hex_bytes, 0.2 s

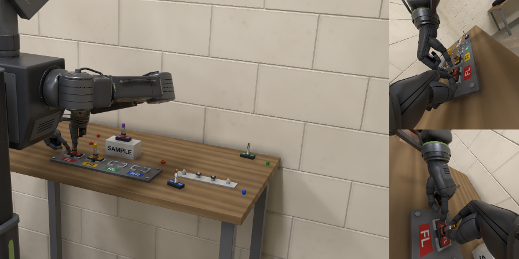R -403 649 1717, 0 100 0, -35 0 94, 4, tips 13 27 105, 14 50 106, 5 38 58, -8 35 52, -18 34 47. L -477 690 1732, 23 97 1, -97 23 -6, 0, tips 28 -66 79, 24 -92 102, 4 -34 54, -8 -32 50, -18 -32 46. Base. Camera 1567, 2 31 95, 100 -5 0

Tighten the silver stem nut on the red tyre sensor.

800800800800800800E027F87DE8018048287FF800800800800800800800800800800800800800800800FFF800800800800800800800800800800800800800800800800800800
